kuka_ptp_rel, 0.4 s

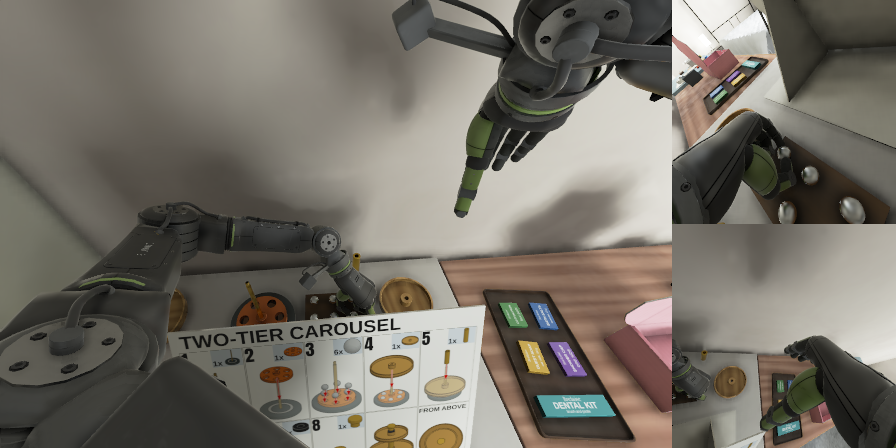R joints 115 14 -76 102 -99 103 -95, 426 22 443, 0 0 -100, 100 0 0, 96, tips 15 -12 123, 21 106 124, 4 106 125, -13 107 122, -28 104 102. L joints 58 49 -88 93 106 -51 -56, 385 147 12, -17 -1 -99, -5 100 0, 7, tips 17 -30 106, 18 -62 108, 6 -44 70, -10 -40 62, -21 -39 57. Torso joints 466. Base. Camera 95 41 642, 63 34 -70, 48 -88 0

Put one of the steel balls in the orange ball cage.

R: PTP_REL {A1 0.03, A2 0.02, A3 0.03, A4 0.09, A5 0.03, A6 0.03, A7 0.07}
L: PTP_REL {A1 2.29, A2 2.53, A3 0.98, A4 4.25, A5 -0.28, A6 -2.28, A7 2.45}
L: GRIP(0.0)
L: SET_thumb({thumb_x 1.0, thumb_y -0.8, thumb_z -0.2})
L: SET_middle({middle_x 0.0, middle_y -0.1, middle_z -2.8})
L: SET_ring({ring_x 0.1, ring_y 0.0, ring_z -2.5})
L: SET_little({little_x 0.5, little_y -1.1, little_z -2.7})
